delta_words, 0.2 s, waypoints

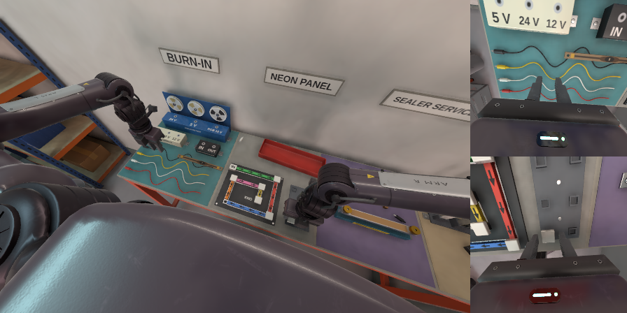R 214 609 122, -1 100 0, 94 1 -33, 42. L -335 549 396, 0 100 0, 95 0 -32, 26. Base. Camera 1472, 0 84 54, 100 0 0

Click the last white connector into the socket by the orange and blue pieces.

R down 6 tipaway 0 L right 0 tipnear 1 tipleft 1 B500500500
